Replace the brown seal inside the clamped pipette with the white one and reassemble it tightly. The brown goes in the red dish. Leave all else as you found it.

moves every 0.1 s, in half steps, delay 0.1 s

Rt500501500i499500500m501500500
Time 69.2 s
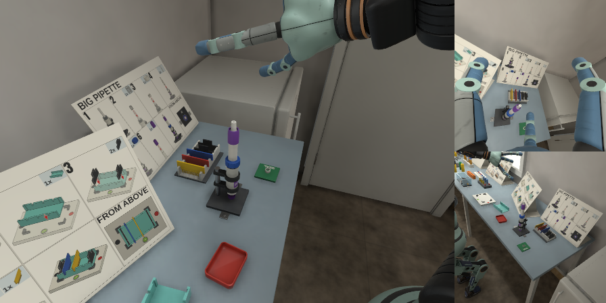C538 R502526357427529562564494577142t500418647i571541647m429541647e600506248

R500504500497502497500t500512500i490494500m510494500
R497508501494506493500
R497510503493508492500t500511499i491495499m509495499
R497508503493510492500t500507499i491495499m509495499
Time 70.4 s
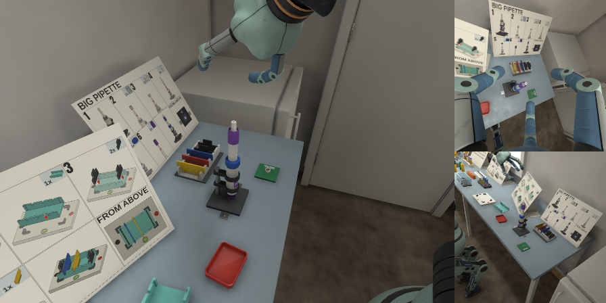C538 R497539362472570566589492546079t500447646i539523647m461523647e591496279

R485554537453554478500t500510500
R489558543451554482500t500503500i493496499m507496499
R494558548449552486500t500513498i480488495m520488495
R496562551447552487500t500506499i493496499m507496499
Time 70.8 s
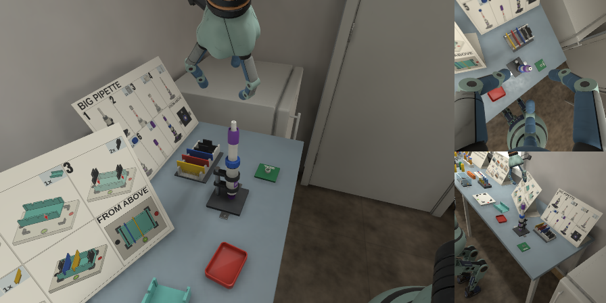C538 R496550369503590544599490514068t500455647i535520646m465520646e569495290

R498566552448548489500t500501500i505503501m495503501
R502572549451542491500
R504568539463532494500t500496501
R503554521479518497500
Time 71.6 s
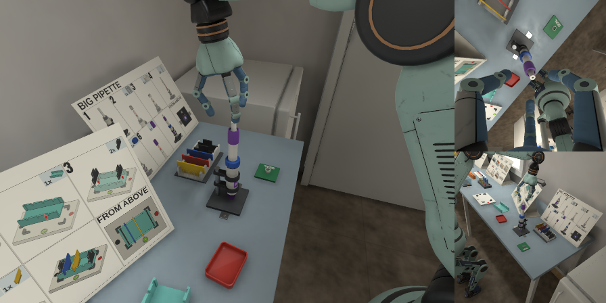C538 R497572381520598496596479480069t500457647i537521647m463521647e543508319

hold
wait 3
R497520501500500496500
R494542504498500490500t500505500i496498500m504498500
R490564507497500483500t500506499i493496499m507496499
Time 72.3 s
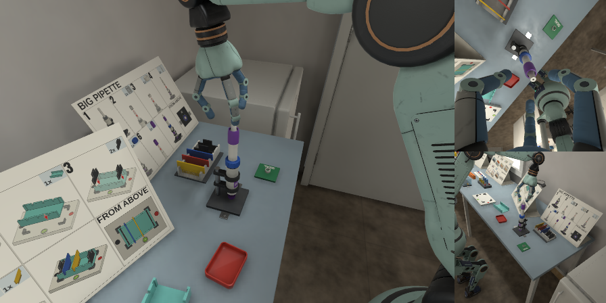C538 R496576381524597495595476480068t500458647i536521647m464521647e541510321

R492580507496500476500t500504500i497498500m503498500
R494586504495500473500t500508499i490494498m510494498
R497586503496500476500t500503501i497498501m503498501
R500574500497500483500t500504501
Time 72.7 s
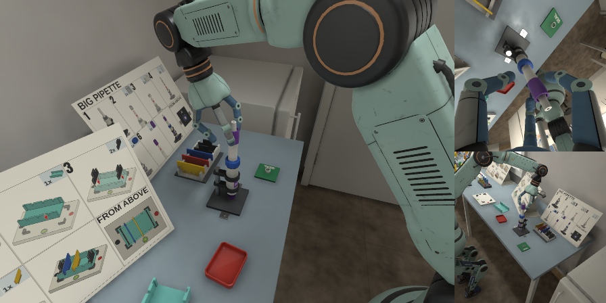C538 R495594382541591492589458482050t500466646i528516646m472516646e531519328

R503558499497500492500t500506498i493496498m507496498
R507546499499500497500t500501500i500501500m500501500
R509536500i501501500m499501500
R510530498
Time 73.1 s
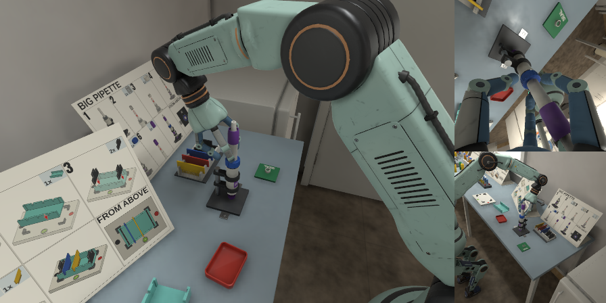C538 R497605382545589491587454482046t500468646i527516646m473516646e528523330

R510526498
R507514499
R503504499
hold
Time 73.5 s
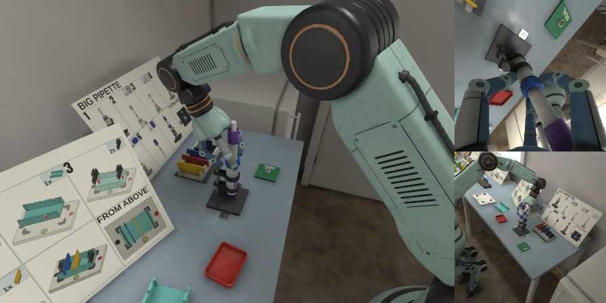C538 R498609381545589491587454482050t500467647i528517646m472517646e529522330

R500500500t500506500i495497500m505497500
Rt500512500i490494500m510494500
Rt500512500i490494500
Rm501499500
Rt500503498i494497497m507496497
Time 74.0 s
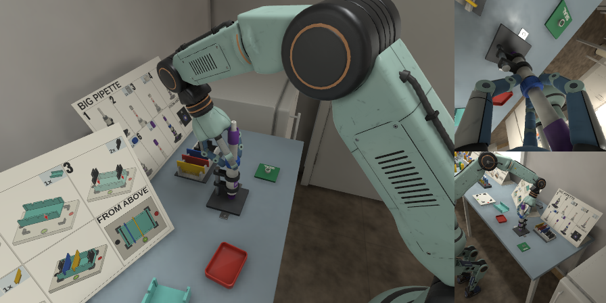C538 R498608381545589491587454482036t500476647i523513647m476514648e529522330

Rt500508494i486492492m516491492
Rt500513493i481489489m522488489
Ri482490490m521489490
Rt500514494i480489489m523489489
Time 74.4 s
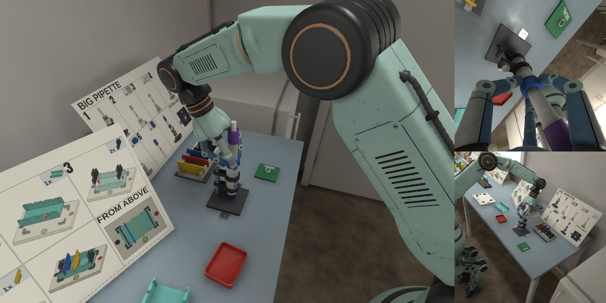C538 R498609381545589491587454482033t500478645i522512646m476512646e529522330

Rt500516492i477488487m525488487
Rt500518491i475487485m528486485
R499498502500498500500
R498498499500488500500m528487485
R499498497502476501500i475487485
R500498496502462501500
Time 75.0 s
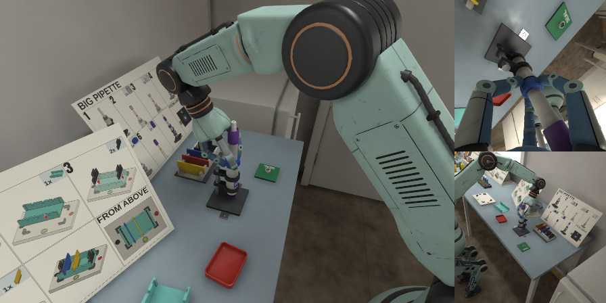C538 R498609381545589495588454490033t500478645i521513646m476511646e529521328

R499498493500448500500
R500498491500432500500i477484485m530491485
R502498490500420500500
R505498489501404498500t500517492i478481485m531493485
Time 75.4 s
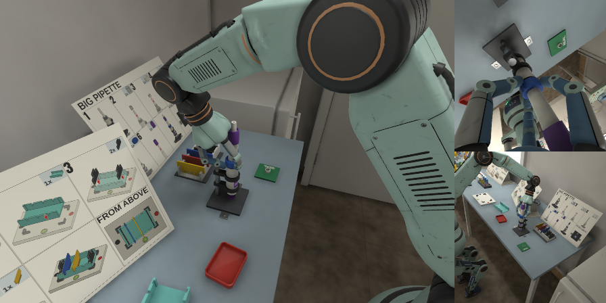C538 R498609381542589516583455532033t500478645i520514646m476510646e532515320

R506498492503394499500
R508498493502388501500t500515493i479486487m527493487
R511498496500388500500t500512494i480489489m524493489
R512498499498390499500t500512495i481490490m522494490
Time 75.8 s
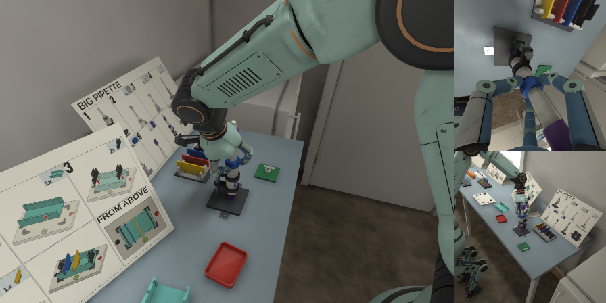C538 R499609379517589543533454583033t500477645i522511646m477513646e545504308

R511498501498394499500
R508498502500412500500t500515493i478489488m525492488
R507498503500436500500t500517492i475488486m527491486
R505498503500448500500t500518492i473487485m528490486
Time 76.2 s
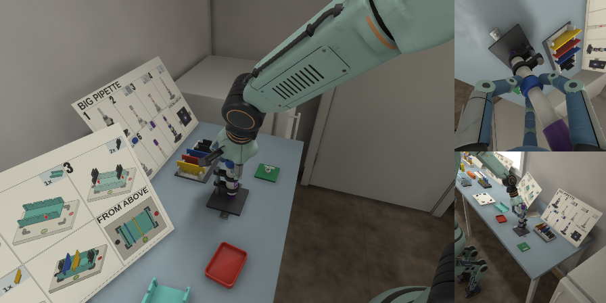C538 R500608379487589544475454585033t500477645i523511646m478513646e556499302

R505498503500448500500
R505498504498448499500
R503498503500450500500
R503498503500452500500
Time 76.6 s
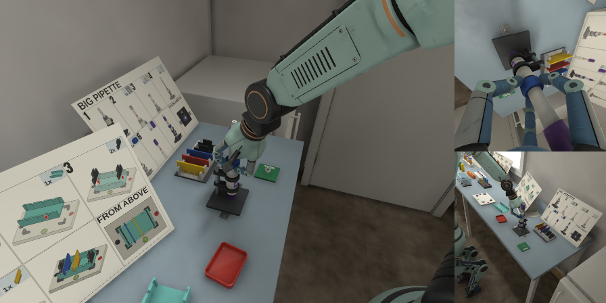C538 R501608380472589536445454570032t500478645i523511646m478513646e558498301

R502498505500450500500
R502498505499446502500
R501498507501434503500
R501496507502424501500i472488484
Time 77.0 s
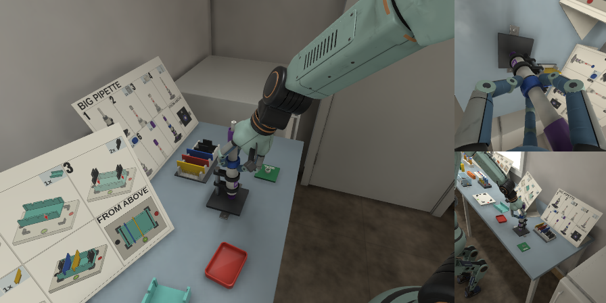C538 R501609380460589522422455543032t500478645i523511646m478513646e557499305

R500496509502412501500
R499496511502398501500
R499496513501390503500
R497498512499388502500
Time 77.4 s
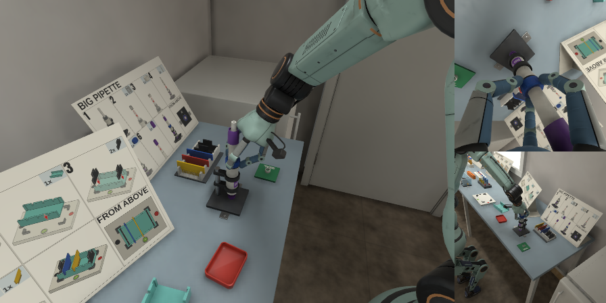C538 R501609381456589490413454480032t500478645i523511646m478512646e553504319

R495498511500388500500
R493496510500388500500
R492498507500388500500
R491498505500386500500
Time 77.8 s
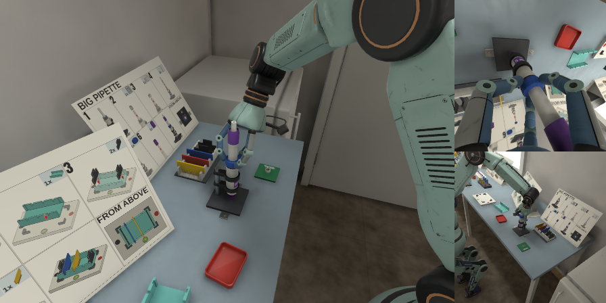C538 R501609382478589460457454422032t500478645i523512646m478513646e546515335

R492496503500398500500
R493498501500422500500
R496498500500448500500
R497496501500476500500t500516492m528489484
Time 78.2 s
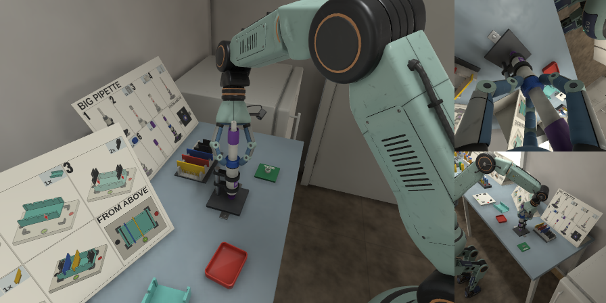C538 R500609382505589455509454412032t500479645i523512646m478513646e538523340

R500496500500494500500
Ri471488483
hold
Rt500509496i483493492m517494493
R500496500500502500500t500501500i498499500m502499500
R500496500500514500500t500498500i502501500m498501500
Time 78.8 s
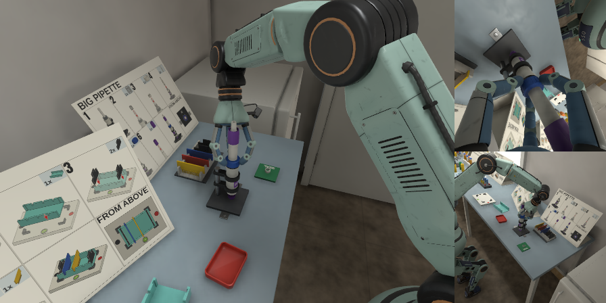C538 R500609382506589455511454412033t500478645i523512646m477513646e538523340

R502496501500534500500t500496500i503502500m497502500
R506498501500560500500t500491500i506505500m493504500
R509498500500588500500t500489500i506506500
R508498497499604502500t500492501
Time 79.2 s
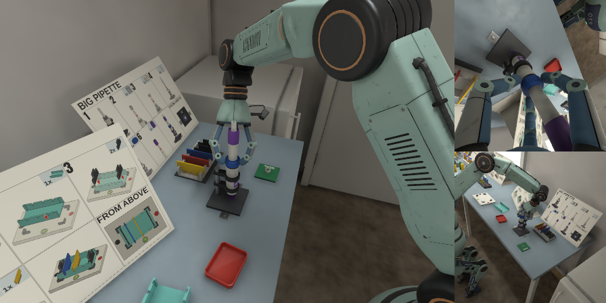C538 R500608382490589456480455413045t500471646i528515646m473516647e543517337

R509500495499608502500i501502500
R507500494498608499500
R506498492498608499500i499499500
R504500491500610500500
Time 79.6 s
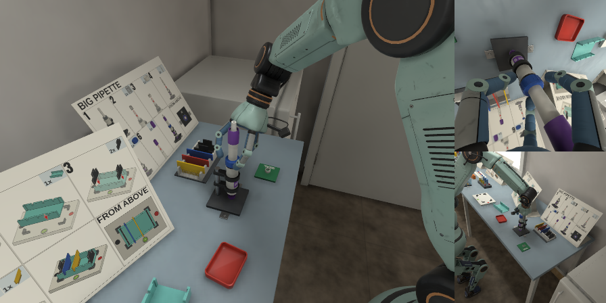C538 R501608382463589473428454448054t500465646i531518646m470517647e550509328

R501500489501608498500
R498500490499602497500
R497500492498590499500
R499500493500584500500
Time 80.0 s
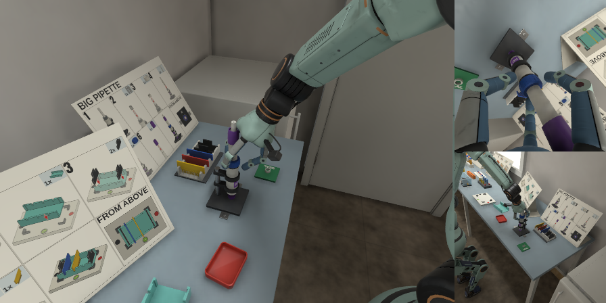C538 R501608380456589512414455524054t500465647i530517646m470517647e557500307

R498500495501572498500
R497500497499558497500
R497500497498552499500
R497500497500552500500
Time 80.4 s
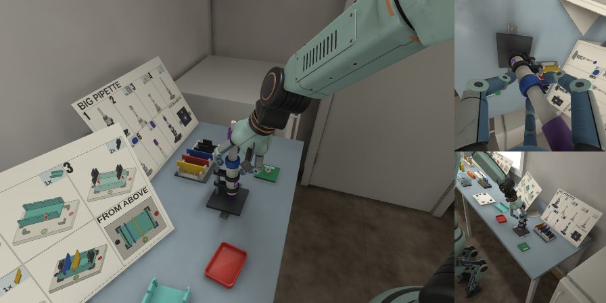C538 R501608380468589532436455562054t500465647i530517646m470517647e558498302

R496500498500552500500
R496500498500552500500
R498500499501554498500
R497500501501556498500
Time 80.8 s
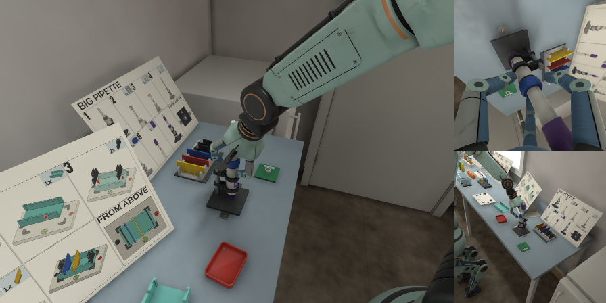C538 R500608379482589541464455582054t500465647i530517646m470517647e556499301

R495500502502560501500
R493500501502578501500
R491500500500600500500
R489500504500610500500
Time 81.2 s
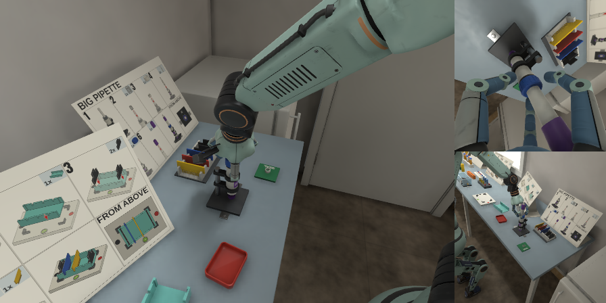C538 R499608379506589545511454588054t500465647i530517646m470517647e548502306

R491502505500610500500
R493502506500610500500
R493500506500612500500
R497500507500610500500
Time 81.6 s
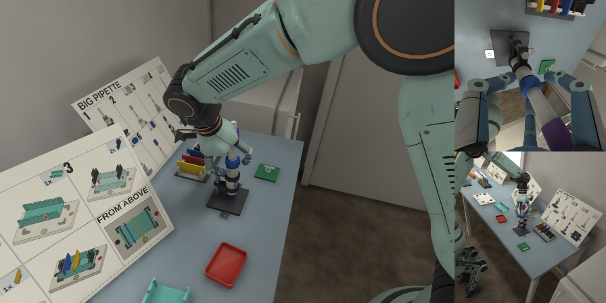C538 R498608380537589526573454551054t500465647i530517646m470518647e534513318

R498502508500606500500t500506500i495498500m505497500
R500500509500584500500t500512500i490494500m511494500
R501500507499562497500t500512500m511494500
R501500503498534499500t500512500i490494500m511494500
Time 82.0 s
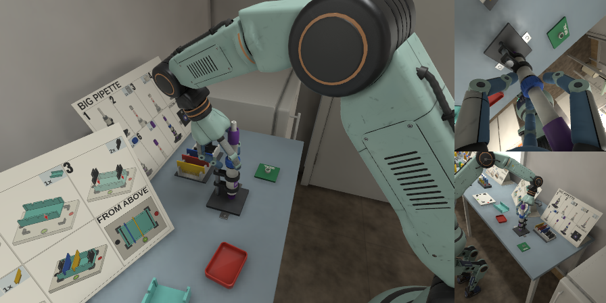C538 R498608381545589495589454490040t500473647i525514646m475514647e529522329

R500502500500510500500t500500499i498499499m503498498
Rt500504497i490495495m511493494
Rt500510493i482491490m518488489
R500500500500496500500t500512494i481491491
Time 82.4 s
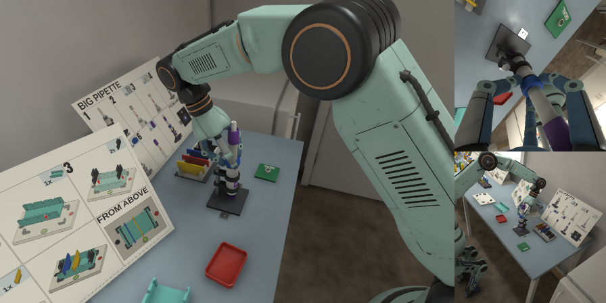C538 R498608381545589491587454482035t500476646i524512646m477514647e529522330

R499498497500476500500t500513495i480491491m520488490
R498498495500452500500t500512495i481492491m520489490
R499498493502424501500
R500498491499402502500
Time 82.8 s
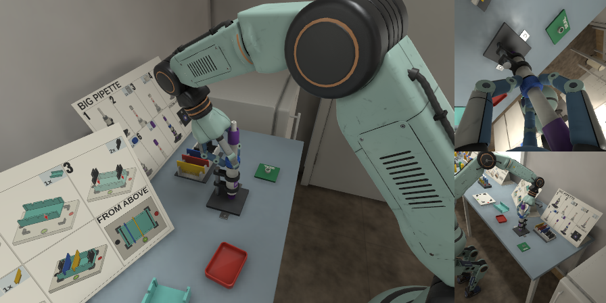C538 R498608381546589503589454505033t500477645i522511645m477512646e530518324

R502498490500392500500m521490490
R506498492500388500500
R508498493500388500500
R509498495500390500500
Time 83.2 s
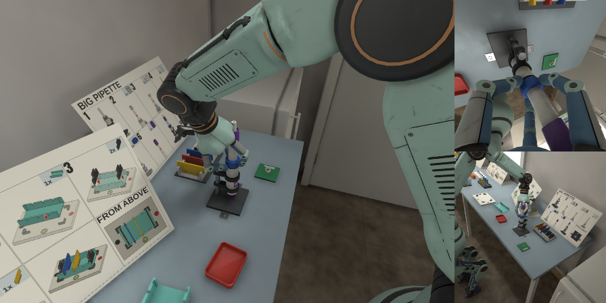C538 R498608380530589535557454568033t500477645i522511645m477512646e541506311

R510498498500388500500
R511498501499394502500
R510498502500416500500i482492492m521492490
R507498503500436500500
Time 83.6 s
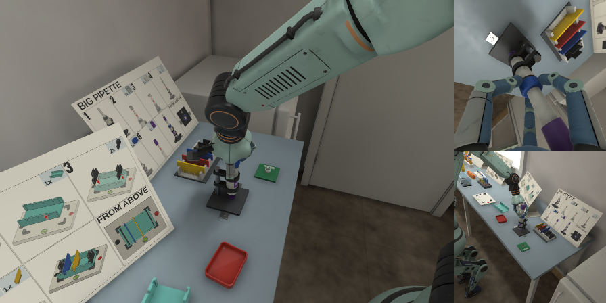C538 R499608379494589545490454588033t500477645i523511645m477512646e554500302

R505500503498446499500
R505500503497448501500
R505498504497448501500
R503498503500450500500
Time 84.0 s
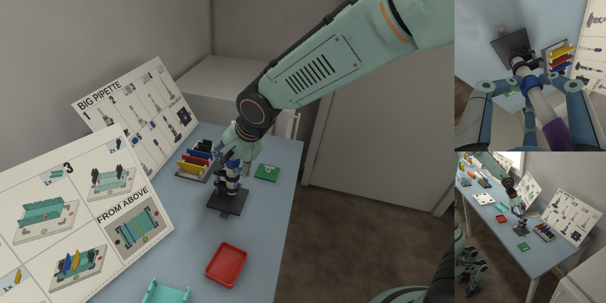C538 R500608379476589539454454576033t500477645i523511646m478513646e558498301

R502498505500452500500i480493491
R502498505499450502500t500511495i482494492m519492491
R501498507499444502500i481494492m519491491
R500498509501432503500t500512494i480494491m520491490
